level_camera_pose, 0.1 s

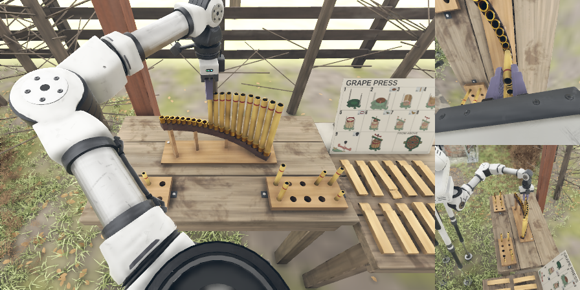R -26 368 536, 0 100 0, -11 0 99, 15. Base. Head 0 49. Camera 630, 0 75 66, 100 0 0
R493592384500600500489500599015 B500500500 E500500

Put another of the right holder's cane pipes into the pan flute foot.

R493597384500600500489500599000
